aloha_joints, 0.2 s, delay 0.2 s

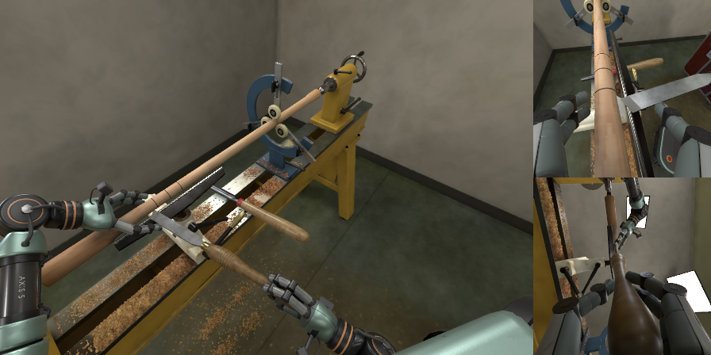R joints -48 1 120 -60 47 58, 318 -89 1115, 75 64 14, -8 -11 99, 13, tips 0 -16 144, 12 12 144, -12 14 146. L joints 23 16 93 -118 90 -149, 582 160 1136, 29 -73 -62, -94 -34 -4, 90, tips 0 55 146, 12 -53 147, -12 -53 147. Torso joints 896. Base. Head -17 46. Camera 129 -23 1659, 66 -21 -72, -29 -96 0
[0.394, 0.279, 1.627, -2.052, 1.568, -2.601, 0.71, 0.000, 0.055, 0.146, 0.012, -0.053, 0.147, -0.012, -0.053, 0.147, -0.845, 0.013, 2.100, -1.041, 0.827, 1.011, 0.10, 0.000, -0.016, 0.144, 0.012, 0.012, 0.144, -0.012, 0.014, 0.146, 0.896, 0.000, 0.000, 0.000, -0.299, 0.801]

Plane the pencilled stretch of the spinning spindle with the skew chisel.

[0.376, 0.259, 1.649, -2.073, 1.567, -2.594, 0.72, 0.000, 0.055, 0.146, 0.012, -0.053, 0.146, -0.012, -0.053, 0.146, -0.845, 0.019, 2.097, -1.023, 0.829, 1.002, 0.00, 0.000, 0.001, 0.137, 0.012, -0.006, 0.135, -0.012, -0.008, 0.134, 0.896, 0.000, 0.000, 0.000, -0.299, 0.800]
